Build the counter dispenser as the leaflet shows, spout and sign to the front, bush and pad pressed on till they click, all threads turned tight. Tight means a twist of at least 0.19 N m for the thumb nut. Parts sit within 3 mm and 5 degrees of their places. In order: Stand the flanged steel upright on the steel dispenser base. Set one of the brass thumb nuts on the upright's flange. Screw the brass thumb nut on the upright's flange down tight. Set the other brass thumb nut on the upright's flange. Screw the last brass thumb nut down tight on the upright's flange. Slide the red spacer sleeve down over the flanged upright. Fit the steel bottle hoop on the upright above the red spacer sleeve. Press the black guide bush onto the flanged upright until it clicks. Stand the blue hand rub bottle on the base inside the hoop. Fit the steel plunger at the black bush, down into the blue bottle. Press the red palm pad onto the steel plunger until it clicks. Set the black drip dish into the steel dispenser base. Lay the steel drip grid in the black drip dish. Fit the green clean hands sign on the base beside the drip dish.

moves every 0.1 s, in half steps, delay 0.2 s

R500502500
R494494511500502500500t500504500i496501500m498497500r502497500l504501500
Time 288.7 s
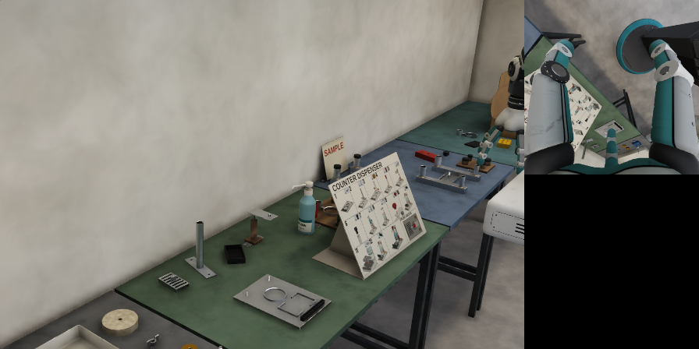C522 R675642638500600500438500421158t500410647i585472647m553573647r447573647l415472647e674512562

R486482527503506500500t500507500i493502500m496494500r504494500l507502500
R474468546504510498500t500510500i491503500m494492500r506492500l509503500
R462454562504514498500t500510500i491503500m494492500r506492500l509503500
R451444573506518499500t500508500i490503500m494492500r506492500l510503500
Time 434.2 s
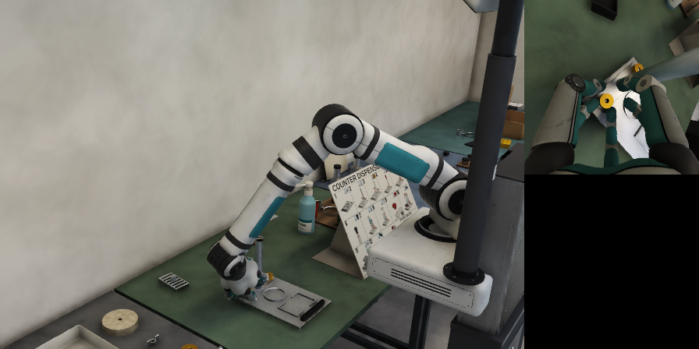C522 R496727602521571567580526447040t500472646i526491646m517523646r483522646l472491647e546604573

R499500502523578573500r497497500l500501500
R497502503525576574500r495494500
R499502504525576574500r493493500
R502502507523578573500r494492500
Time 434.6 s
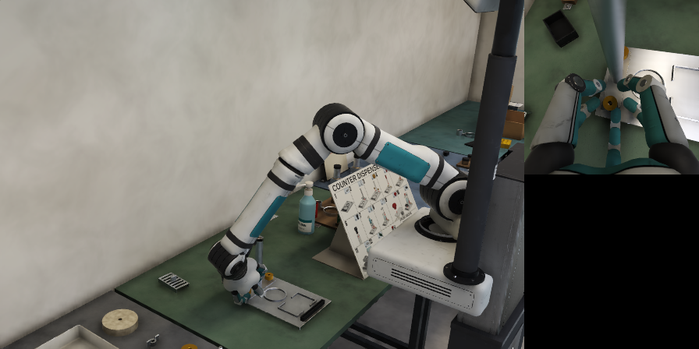C522 R496727602521571567516565426042t500472646i526491646m517523646r489528646l474491646e546604574

R503500505523578573500r497494500
R502500501523576573500r501499500
R499500502523576573500m496501500r502501500
R497500503522576575500m495501500r502502500
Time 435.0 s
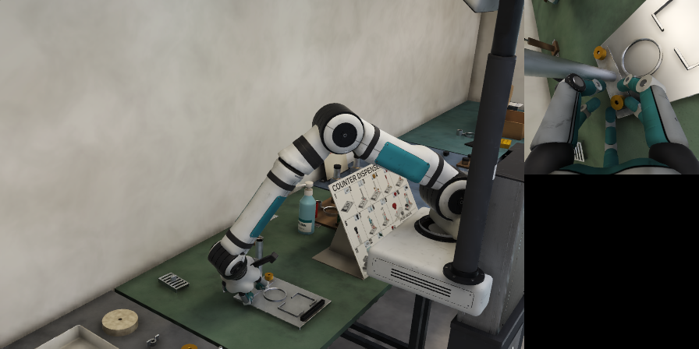C522 R496727602521571567442564450041t500472646i526491646m521522646r481521647l474492646e546604574

R499502504523576576500m491504501
R501502506525578574500m489504500
R502502504523578573500m491501500
R502500501523576573500m496500499
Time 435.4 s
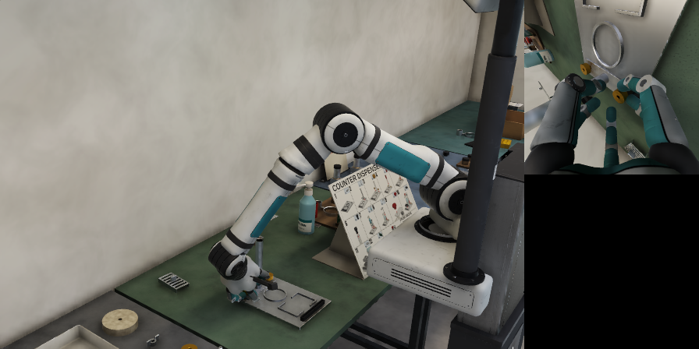C522 R496727602520571567403523504042t500472646i526491646m522521647r483522647l474492646e546604573

R500500503523576573500m501499500
R497500503523576573500i501505500
R499500504522576575500i502509500m503500500
R501502506523576573500i501511500
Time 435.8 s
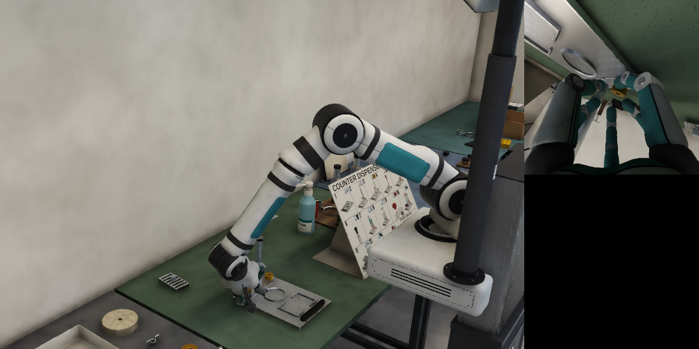C522 R496727602521570568423469556039t500472646i525484646m514523646r483522647l474492646e546604573

R503502505523578573500i499508500m501500500
R502502501523578573500i499504500
R499500502525576574500i499499500
R498502506521564563500
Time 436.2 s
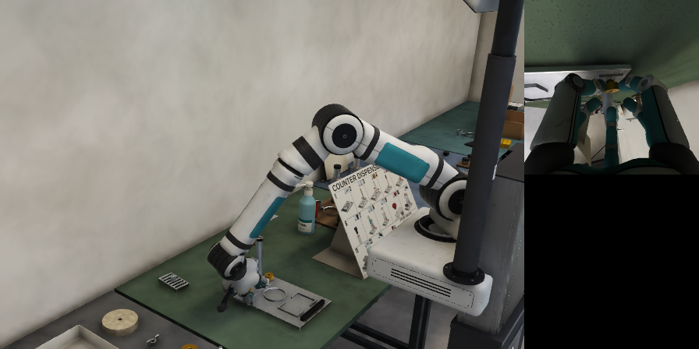C522 R497727602522571568490433573040t500471646i527493646m516523646r484522647l474492646e546604573

R501502508511536534500t500502500i500498500
R504502508504512511500
Rt500503500i500499500
Rt500504500
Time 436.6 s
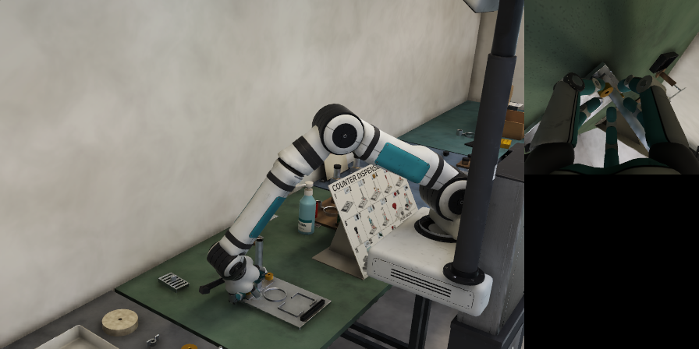C522 R496727602521571567548433556041t500470647i526492646m516523647r484522647l474492646e546604573

hold
R504502501t500505499
R502502491
R501502486497488487500t500505498
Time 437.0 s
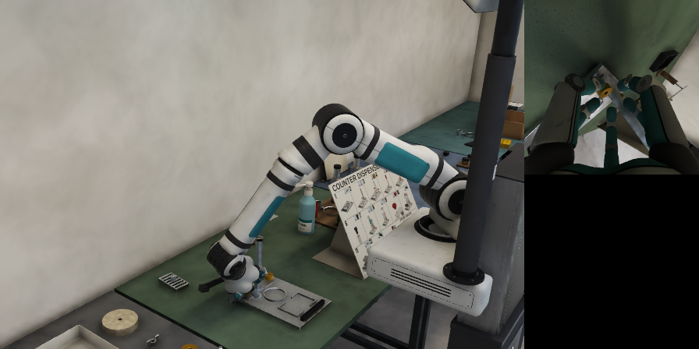C522 R496727602521571567550433555041t500470648i527491646m516523647r484522647l474492646e546604574

R500502490489458460500
R501502496482434436500t500501499
R501502498478424428500t500498500
R500500500477424427500t500497501
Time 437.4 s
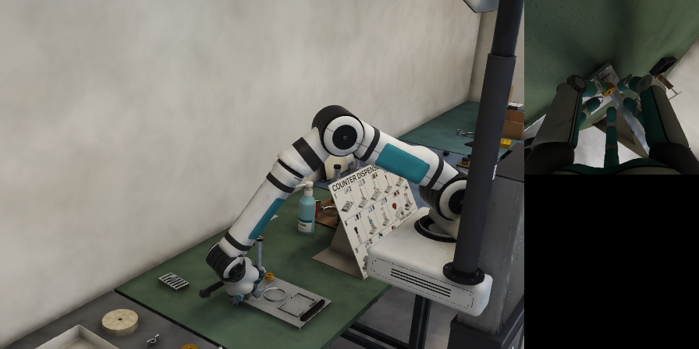C522 R495727600521571568533430563038t500475646i527491646m516523647r484522647l474492646e546605572

R502500501477424427500
R502500501477424427500
R503500500477424427500
R503500500477424427500
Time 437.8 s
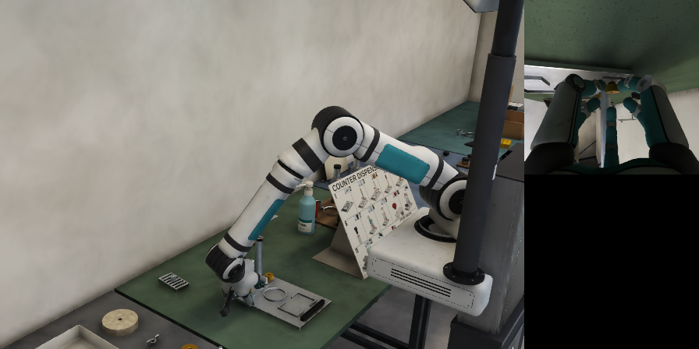C522 R495727600521570568457444571040t500473647i527491646m517523647r484522647l474492646e546605572

R502500501478424428500
R502500501479424428500
R502502501477424427500
R502502501477424427500
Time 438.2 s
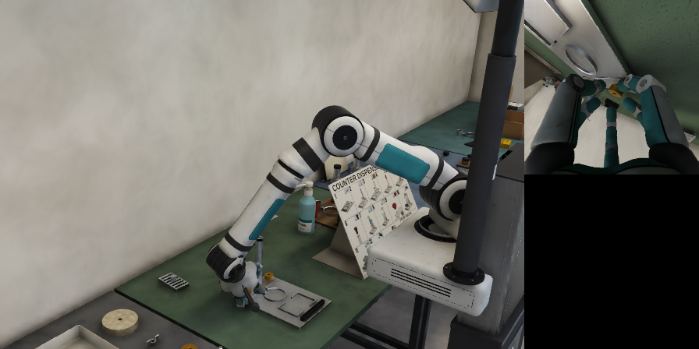C522 R495727600521570568407492536040t500472647i527491646m517523647r484522647l474492646e546605572

R502500501477424427500
R503500500477424427500
R503500500477424427500
R502500501478422428500
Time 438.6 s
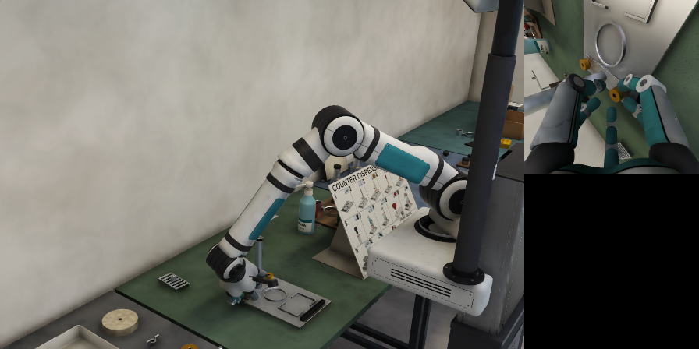C522 R495727600521571567413545479040t500472647i527491646m517523647r484522647l474492646e546605572

R500500500478422428500
R500500500477424427500
R502502501477424427500
R503502503478424428500
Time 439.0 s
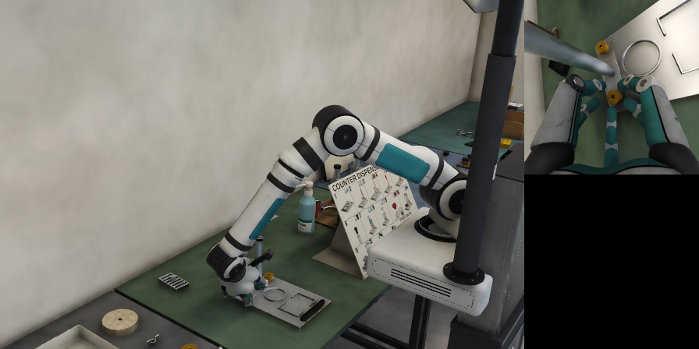C522 R495727600520571568472570435040t500472647i527491647m517523647r484522647l474492646e546605572

R503500500478424428500
R503500500477424427500
R502500501477424427500
R502500501478424428500
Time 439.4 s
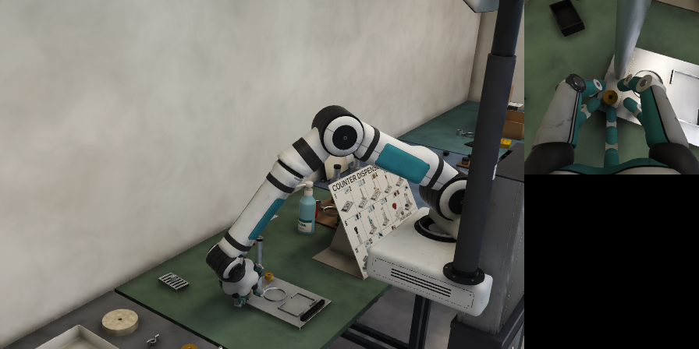C522 R495727600521571567548553430040t500472647i527491647m517523647r484522647l474492646e546605572

R502500501478424428500
R503500505481434438500
R507502513489464466500
R508502519499500502500
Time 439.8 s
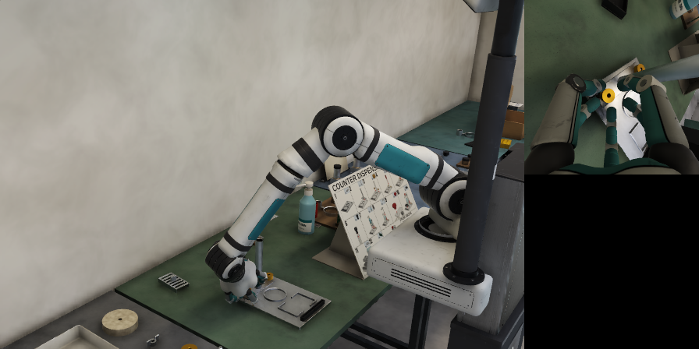C522 R495727600521571568594503467040t500472647i527491647m517523647r484522647l474492646e545605572

R506500512511540537500
R504500508519566562500
R505502507523578573500l503498500
R503502505525580574500
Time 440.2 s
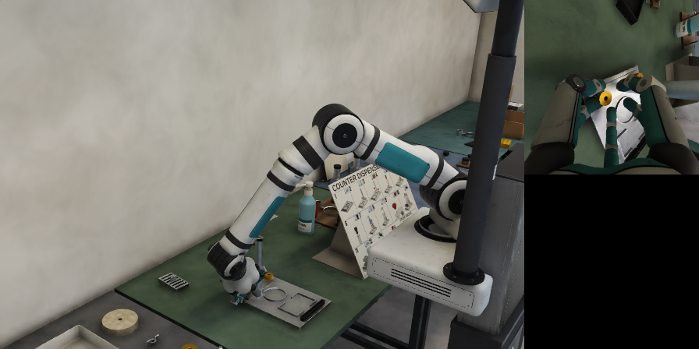C522 R496727601521571567596499471040t500472647i527491646m517523647r484522647l471493647e546604573

R503500503523578573500
R500500500523576573500
R499500502525576574500r497497500
R499502504525578574500r497496500
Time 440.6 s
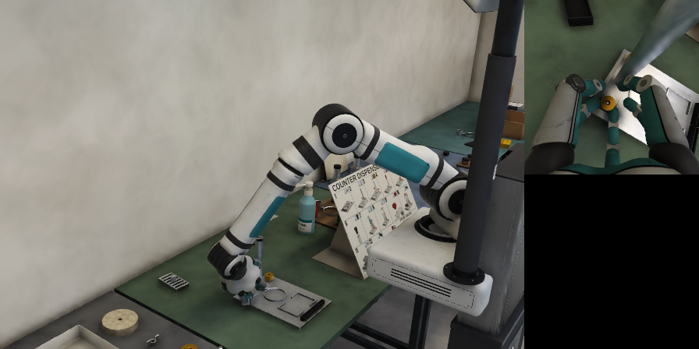C522 R496727602521571567552550431041t500472647i527491646m517523647r487526647l474491647e546604574

R499502507522578575500r495494500l499501500
R502502507523576573500r494493500
R502500504523576573500r495493500
R502500501523578573500r496494500
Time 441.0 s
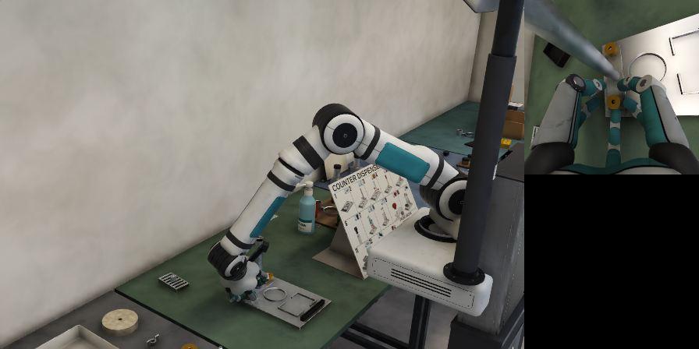C522 R496727602521571567477570432042t500472647i527491647m517523647r487528647l474491647e546604574

R499500502523578573500r500499500
R497502503523576573500m493503500r501501500
R498502506525576574500m491505500r502503500
R501502508525578574500m490506500
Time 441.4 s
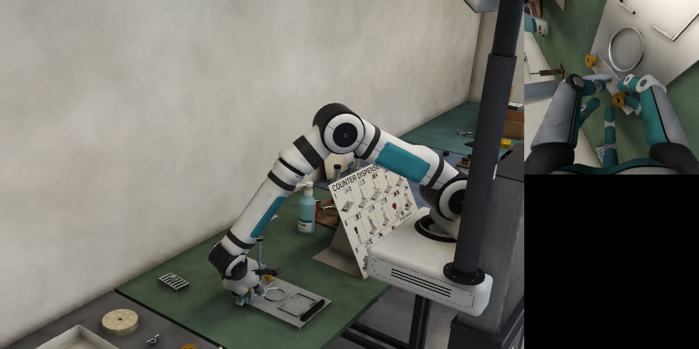C522 R497727602521571567416548476041t500472647i527491646m524518646r481520647l473492647e546604573

R503500505523578573500m492502500
R502500501523576573500m498500500
R499500502523576573500i500504500m501499500
R497500503522576575500i500505500m502499500
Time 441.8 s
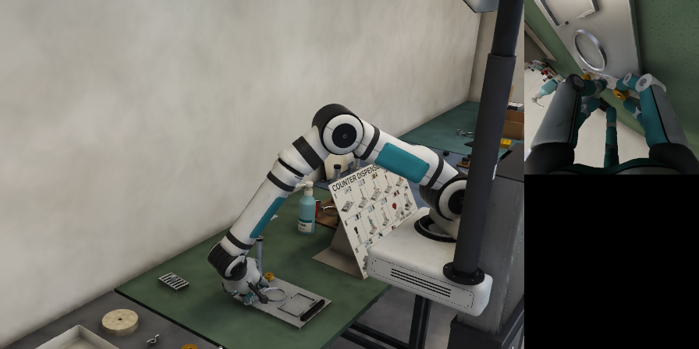C522 R496727602521571568406496533040t500472647i526488647m514524646r483523647l473492647e546604574

R499500504523576576500i502510501m502499500
R501502506525576574500i502511501
R503502505524576571500i500511500
R502500504523576573500i499504499
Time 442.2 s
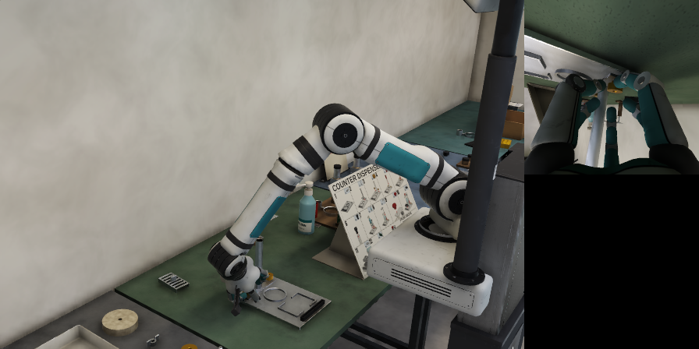C522 R496727602521571567453447570040t500472647i527485647m516523647r483523647l473492647e546604573

R499500502522576575500i499499500
R496502505521566563500i499497500
R499504507512538536500t500503499
hold
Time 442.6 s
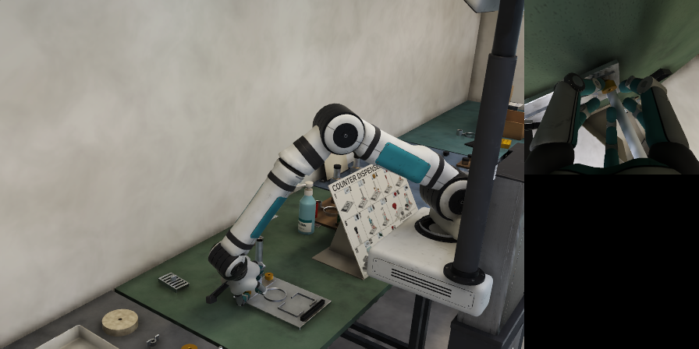C522 R496727601521571567528430565042t500470647i527494647m516523647r483523647l473492647e546604573

R505502507t500503499
hold
R503502503t500504499
R501502493
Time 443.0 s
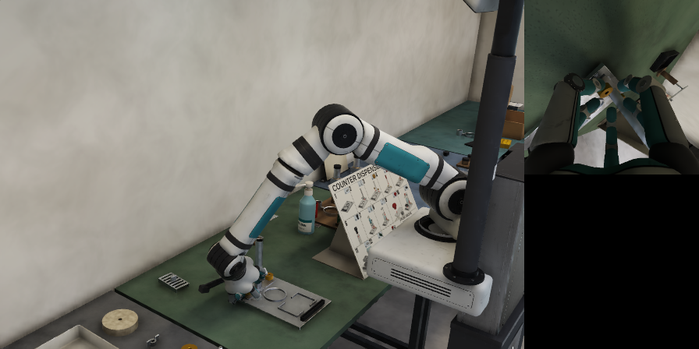C522 R496727602521571567550433555041t500470647i526492647m516523647r483523647l473492647e546604573

R499502486497488487500
R499500489489458460500t500503500
R501500496481434438500t500501500
R501500498478424428500t500498501
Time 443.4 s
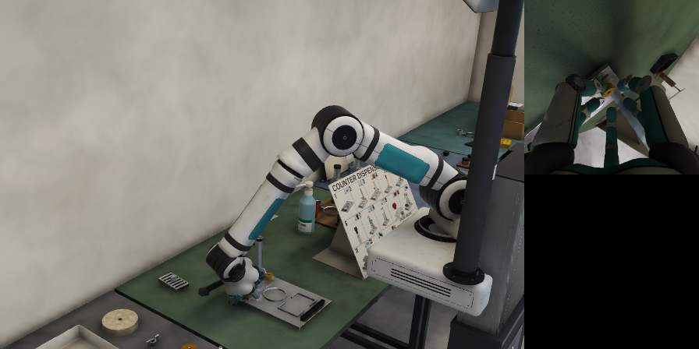C522 R495727600521571568541431560039t500474646i526492647m516523647r483523647l473492647e546605573

R502500501477424427500
R502500501477424427500
R502500501477424427500t500499500
R503502500478424428500
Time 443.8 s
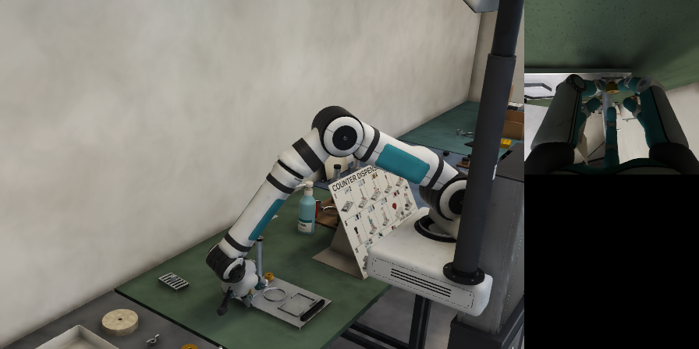C522 R495727600521571568466440573040t500473647i526492647m516523647r483523647l473492647e546605572

R503502500478424428500
R502500501477424427500
R500500500477424427500
R502500501477424427500
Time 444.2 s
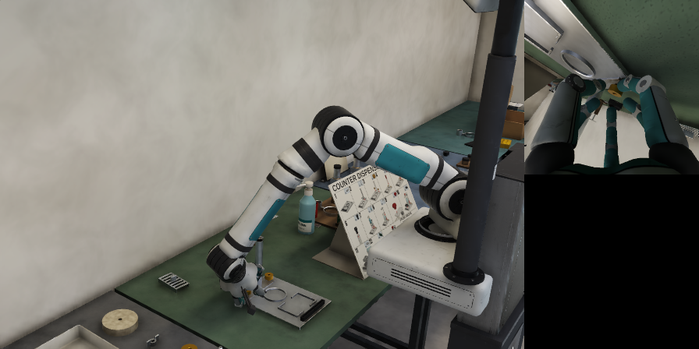C522 R495728600521571568411485542040t500472647i526492647m516523647r483523647l473492647e546605572

R503500500477422427500
R502500501479424428500
R502500501479424428500
R502502501477424427500
